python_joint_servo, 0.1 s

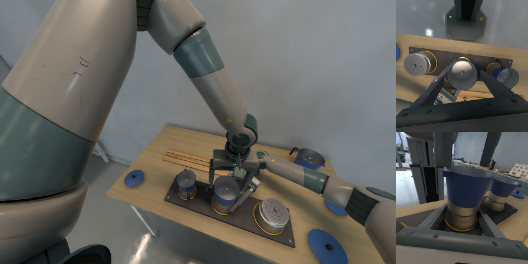R joints 62 29 -89 84 -42 80 -103, 420 -17 45, -75 57 -34, 60 80 0, 88. L joints 133 -2 -132 123 -61 37 105, 418 -17 175, -1 0 -100, -22 98 0, 112. Torso joints 755. Base. Camera 139 22 641, 75 21 -63, 26 -96 0
right.servo_j([1.081, 0.511, -1.559, 1.473, -0.736, 1.395, -1.793])
right.gripper.move(0.088)
left.servo_j([2.322, -0.035, -2.310, 2.151, -1.062, 0.641, 1.839])
left.gripper.move(0.112)
torso.move(0.755)
base.move(0.000, 0.000, 0.000)

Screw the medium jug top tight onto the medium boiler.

right.servo_j([1.080, 0.511, -1.559, 1.473, -0.737, 1.394, -1.794])
right.gripper.move(0.078)
left.servo_j([2.410, -0.121, -2.404, 2.152, -0.884, 0.513, 2.320])
